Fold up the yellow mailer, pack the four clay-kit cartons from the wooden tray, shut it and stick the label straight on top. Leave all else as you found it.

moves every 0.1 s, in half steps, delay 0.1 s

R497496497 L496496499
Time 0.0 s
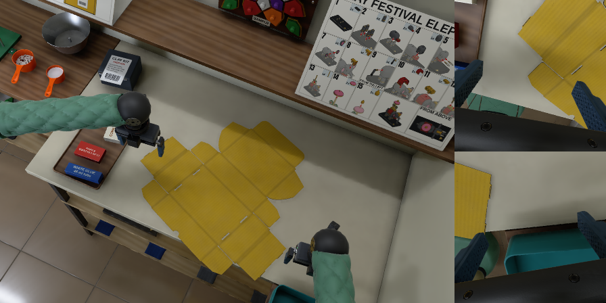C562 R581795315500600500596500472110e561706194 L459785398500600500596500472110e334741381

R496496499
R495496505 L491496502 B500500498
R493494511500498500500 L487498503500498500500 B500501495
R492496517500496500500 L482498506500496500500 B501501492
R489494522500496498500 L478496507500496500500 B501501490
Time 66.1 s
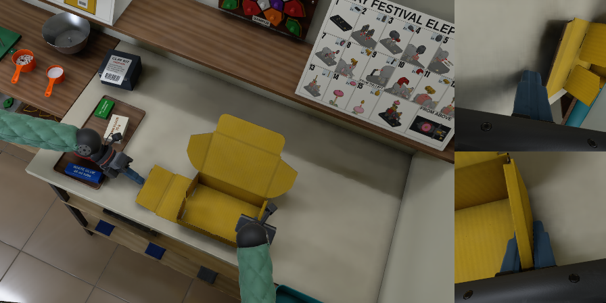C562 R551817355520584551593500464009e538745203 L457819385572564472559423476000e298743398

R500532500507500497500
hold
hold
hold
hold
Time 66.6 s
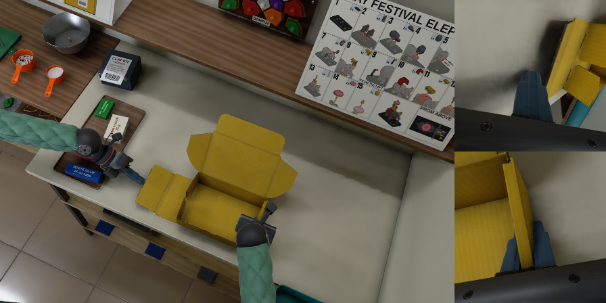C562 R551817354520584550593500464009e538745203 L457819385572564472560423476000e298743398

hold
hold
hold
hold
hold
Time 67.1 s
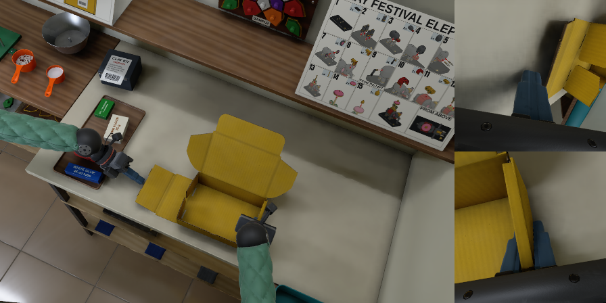C562 R551817354520584550593500464009e538745203 L457819385572564472560423476000e298743398

hold
hold
hold
hold
hold
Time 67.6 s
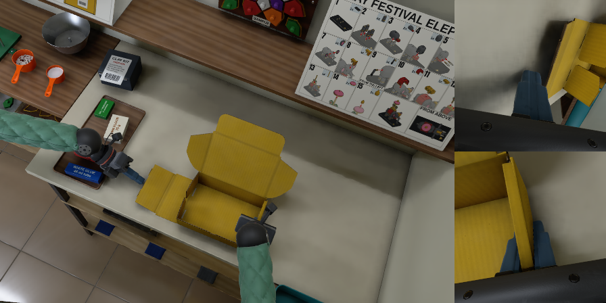C562 R551817354520584550593500464009e538745203 L457819385572564472560423476000e298743398

R500528502509500498510
R500528502509500498504
hold
R502530500
hold
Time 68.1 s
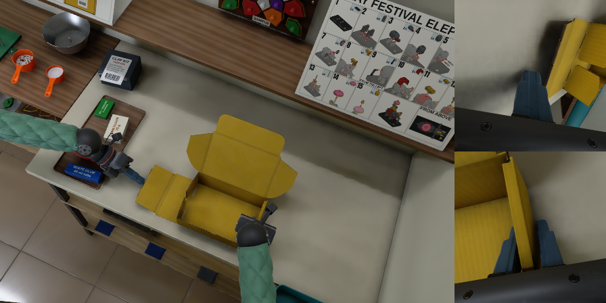C562 R551817354519584550593500464013e538745203 L457819385572564472560423476000e298743398

hold
R501528502
R501518502e492510500
R501506502e494506499
R501504502e494508499
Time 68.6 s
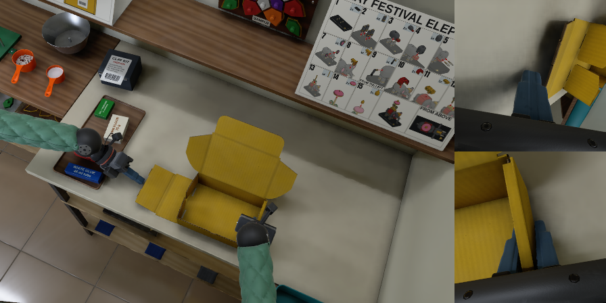C562 R551817354519584550593500464013e538745203 L457819385572564472560423476000e298743398

hold
R500508500
R500508500505500497500
L501498496
R498510500 L518500486e526506502
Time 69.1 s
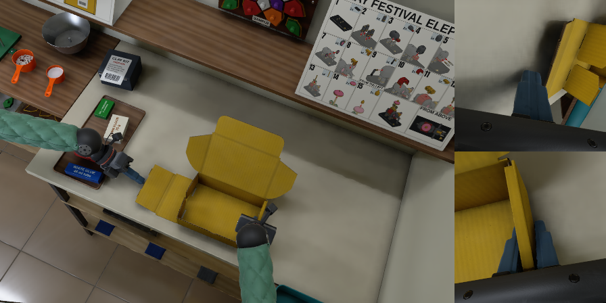C562 R551816355520583552593500464013e539744202 L457819385572564472560423476000e298743398

L534500477500498500500e539512501
L538486478499498498500e535512500
L528472484497498493500e520508501
L526458488496500489500
L528452486495500486522
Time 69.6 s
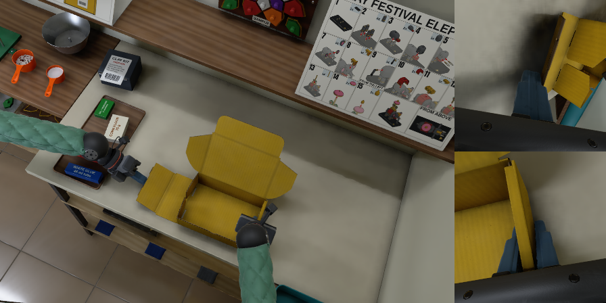C562 R551816355520583552593500464013e538744202 L464815381574562472558421478000e303744398

L529454488497500487500
L527462488501500488540
L530472486503500488540
L532480485505500489540
L537488482507500489526
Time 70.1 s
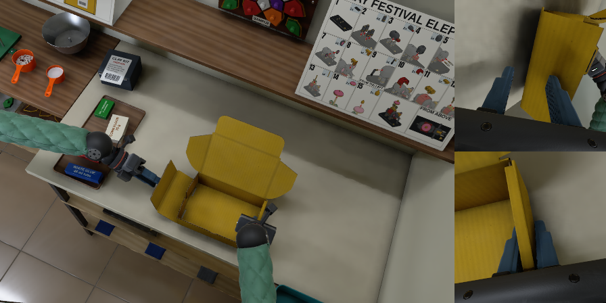C562 R551816355520583552593500464013e538744202 L472806378580553472549415478049e305746398

L544492479506500491500
L553492475507500496500
L557490474508500502495
L558490471511500513500
L555490474513498522500
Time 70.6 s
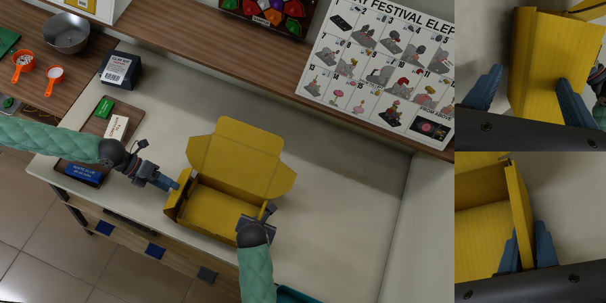C562 R551816355520583552593500464013e539744202 L486803373581554475547416472062e318752395

L535494484510498519500e558504499
L512498493506498510500e530498503
L498500500
R498510500
hold
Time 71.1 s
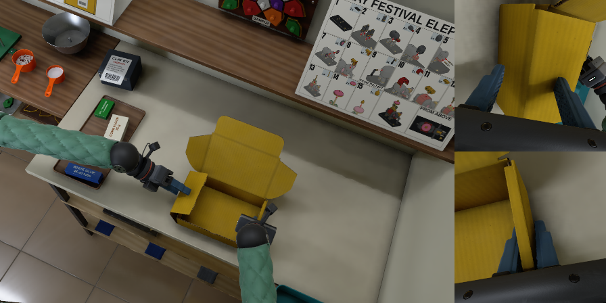C562 R551816355520583552593500464013e538744202 L491802371577561479554422469062e324753395

hold
hold
L512502491511496525496
L528502486523492551500
L539504482534488566500e651474513
L537512490539486571500e672460510
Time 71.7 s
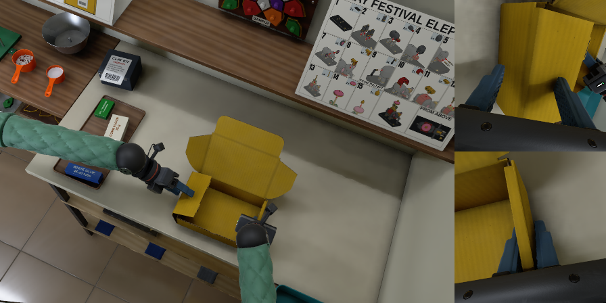C562 R551816355520583552593500464013e538744202 L494803369566573485566433466059e333753395

L527520498544486568503e669458499
L514524510544486556497e645464487
L505526515543486543500e618474480
L498526518540486532488e589484478
L494526517531490516500e556494482
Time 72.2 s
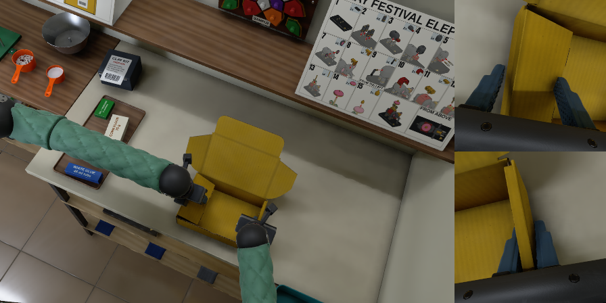C562 R551816355520583552593500463013e538744203 L500809370518595525592492463048e372743394

L496524516524496502490
L492522515517500496489
L491518510514500495482
L489514510511500496500
L490512508507500497490
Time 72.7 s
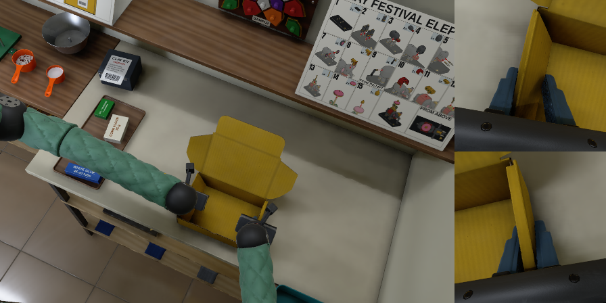C562 R551816355520583552593500464013e538744203 L499814373516590541594500465026e373744393

L488510507504500499490
L486506507502498500490
L488500505498498501492
L491496502496500501493
L493494503498500501494
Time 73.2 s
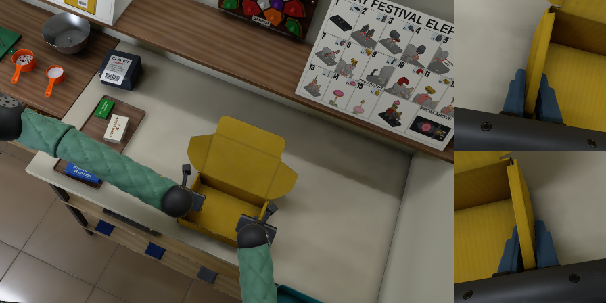C562 R551816355520583552593500463013e538744202 L498815374517589543594499465011e371744394

L493494503500498502495
L495494503501498502495
L496496501502498500495
hold
hold
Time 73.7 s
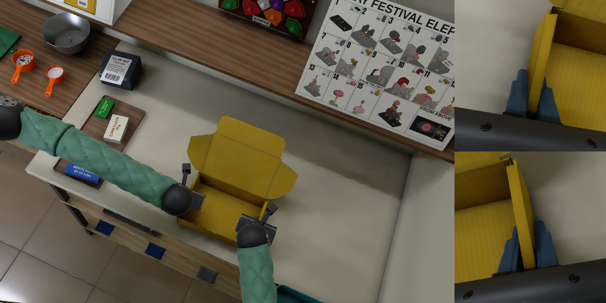C562 R551816355520583552593500464013e538744202 L497815374516589543593500464009e371744394

hold
hold
hold
hold
L501504504509500496507
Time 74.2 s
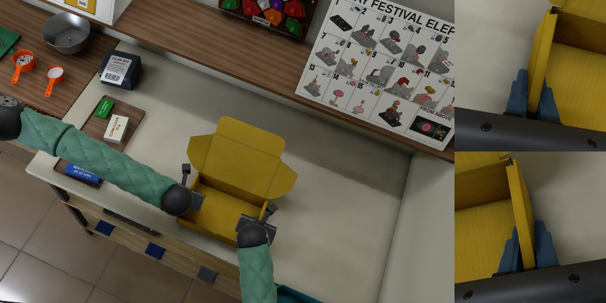C562 R551816355520583552593500464013e538744202 L497815374516589543593500464009e371744394

L504514507518500492500
L503520505521500490500
L501526502516500493507e513508489
L500528502
L498530500509500498507
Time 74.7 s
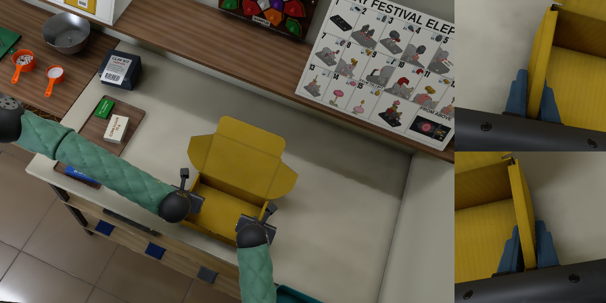C562 R551816355520583552593500463014e538744203 L498817375520584551593500464010e372745393

L498530501
L498530501
hold
hold
hold
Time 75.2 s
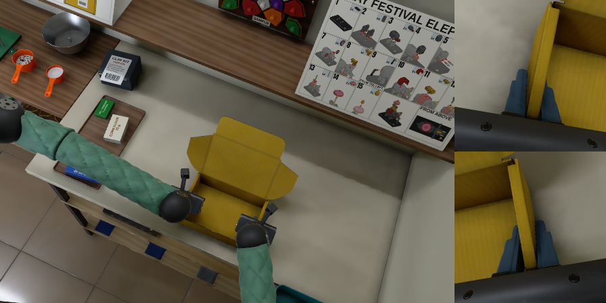C562 R551816355520583552593500463014e538744203 L498817375519585549593500464010e372745393

hold
hold
hold
hold
hold
hold
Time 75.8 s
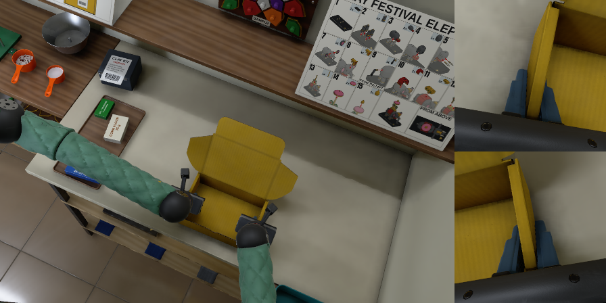C562 R551816355520583552593500463014e538744203 L498817375519585549593500464010e372745393

hold
hold
hold
hold
hold
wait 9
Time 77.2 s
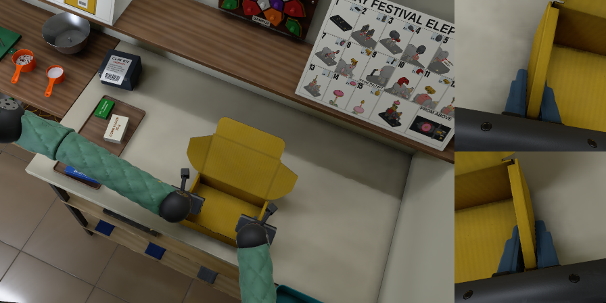C562 R551816355520583552593500463014e538744203 L498817375519585549593500464010e372745393

hold
hold
hold
hold
hold
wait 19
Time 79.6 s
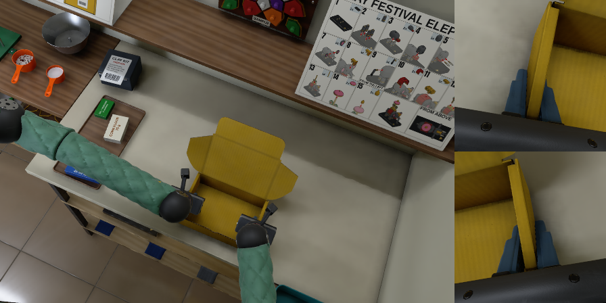C562 R551816355520583552593500463014e538744203 L498817375519585549593500464010e372745393

hold
hold
hold
hold
hold
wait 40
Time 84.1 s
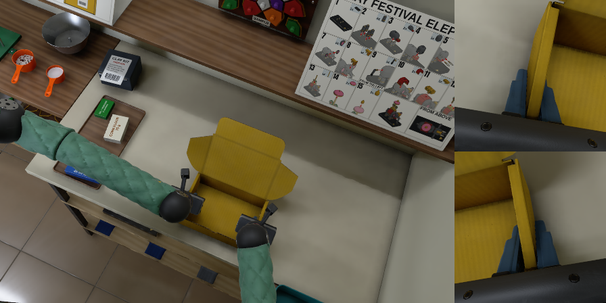C562 R551816355520583552593500463014e538744203 L498817375519585549593500464010e373745393

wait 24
L499528504512500495510
L499528504512500495503
hold
L497530503
L497530503513498497500
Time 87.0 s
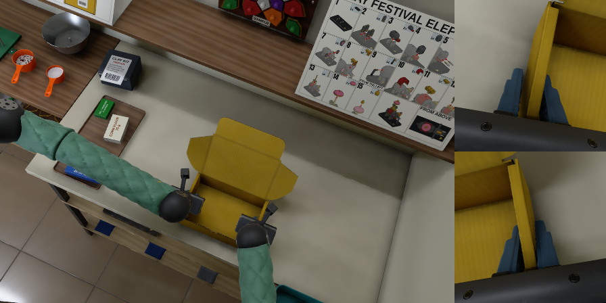C562 R551816355520583552593500463014e538744203 L498817375520585549593499463013e372745393

hold
L497522503
L497510503
L497504503
hold
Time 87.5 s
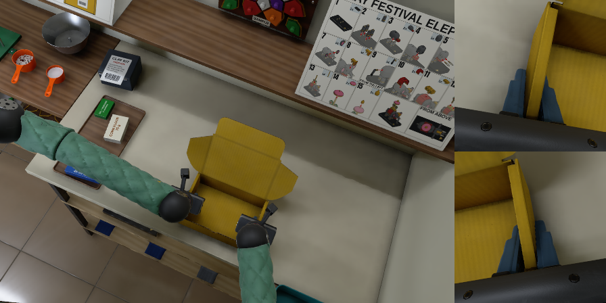C562 R551816355520583552593500463014e538744203 L498817375520584550593499463013e372745393

hold
L498508501
hold
R498506500504500499486 L498504501507498497487
R500498500 L500498500
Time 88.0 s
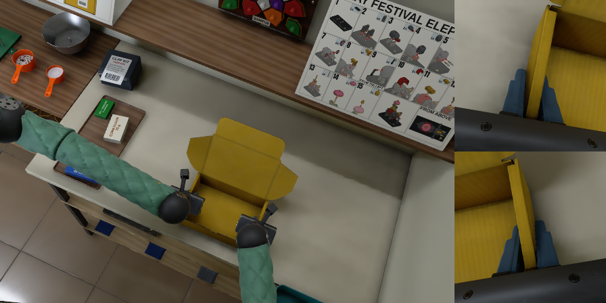C562 R551816355520583552593500463014e538744202 L498817375521583551593500463013e372745393

R498494501 L499494504506500499500
R489494504505502497500 L497494505507502497500
R476496505503504497500 L487496511505506497500e493490511
R464496504502508499500 L477496519502508499500e484486517
R453498507502510500500 L469498528502510499500e471486520
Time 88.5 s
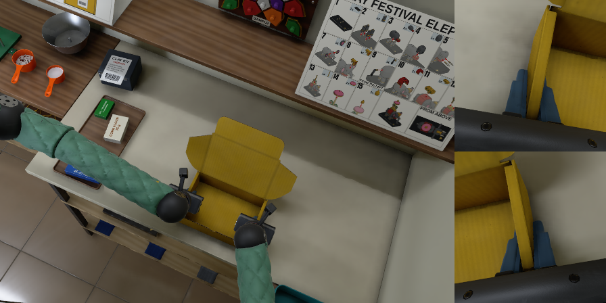C562 R549816355523582552592499460009e537746202 L496816378522582553592501460009e369743396

R445498508502512500500 L464498533500512498500e460486523
R439500508500514500500 L459500536500514498500e455484526
R436500510502516500500 L458500539500516498500
R436500510502516500500 L460500538500516498500
R436500510502516500500 L460500538500516500500
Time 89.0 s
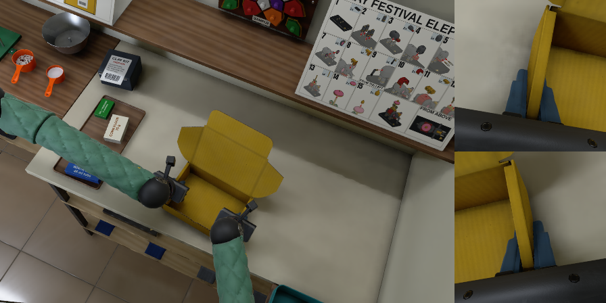C562 R535816357530582548585500447009e531755206 L486816387530582549585500448009e355738403

R440500511502514500500 L464500533500514500500e460480519
R449500508502510500500 L469498528500510498500e468482515
R459498507502508499500 L477498521500508498500
R470500503502506499500 L484498515500506498500
R479500503502502500521 L490500508500502498521
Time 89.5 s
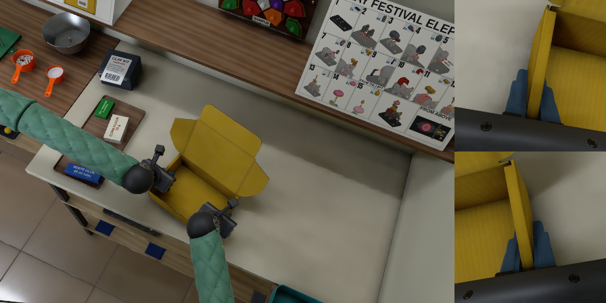C562 R525816359535582545579500439009e525762210 L478816393535582545579500439009e345734407

hold
hold
hold
R498498500500500498500
hold
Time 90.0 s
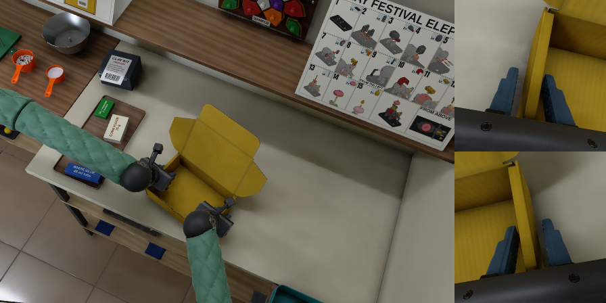C562 R523816359534582545579500439030e524762210 L478816394535582545580500439030e344734407

R493488494 L495488495
R486470482e509492496 L485470484
R474442469e514484483 L474442469e489482512
R463416454e518478475 L463418456e484474517
R472414452493508511500e520476486 L445412473492498506540e470462524
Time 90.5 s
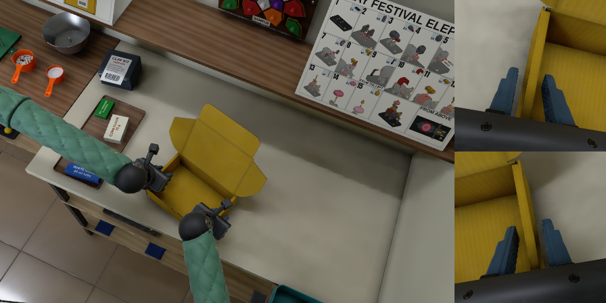C562 R520808355535582545579500439030e526760207 L475808390535582546580500439030e342732409

R501442461480520532500 L422434517477494517540e446452528
R525460471472530549500 L404458558473486520540e428450526
R534466477468534556500 L395486572475476517540e418464516
R537468482470536557536 L391502571484468508521e417480505
R542466487475540556500 L387512570493462504500e412490498
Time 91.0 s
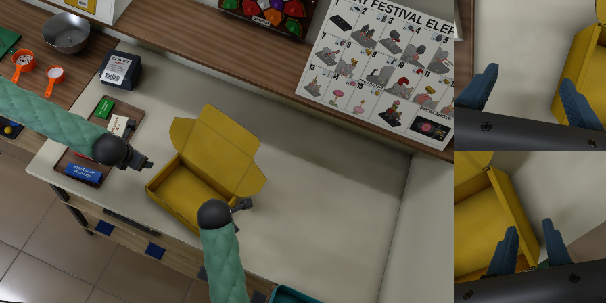C562 R524794346508598520559512420030e532754209 L450797399519592534588500453078e321720415

R545470494479542555500 L388520566498460501500e415496492
R550472506483546554500 L386522566500458500500e418496489
R556476513486548552500 L409518555500466500500e438496492
R557478518488548551500 L454508528500482500500
R559478518490550551500
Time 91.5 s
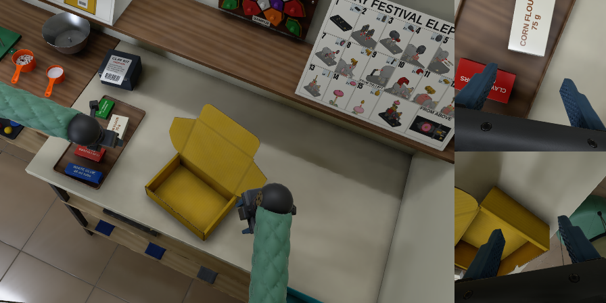C562 R536788347470595511520517403066e531756217 L428802413508593537598499480078e303719413

R557480520490550551500
R551480518486548550500 L501498496
R540480522484546550500
R529482525482544551500e507486551
R518484529478542550500e509482549
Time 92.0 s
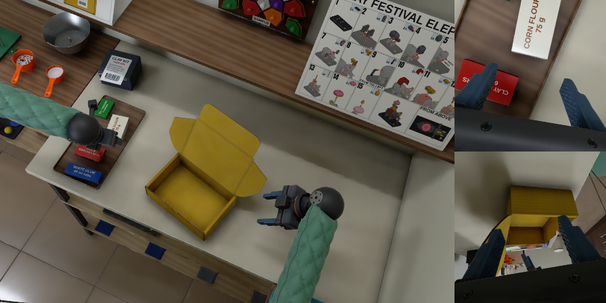C562 R550783354434572521468499405066e528758230 L427802413508593537598500481078e302719412

R514484530474542551500
R505488532473540553500
R502488533473538553500
R500486533473538553500
R498490526477530544500
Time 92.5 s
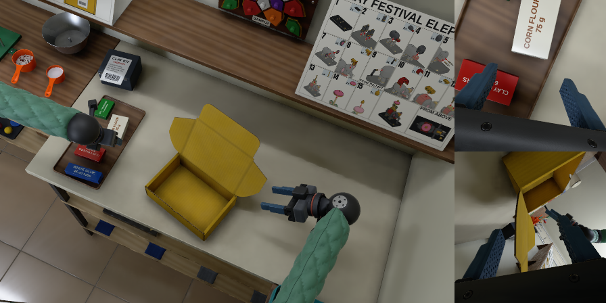C562 R552780363416543534448457426066e525760240 L428802413508593537598500481078e302719412

R497494512489516522500
hold
hold
hold
L503512530
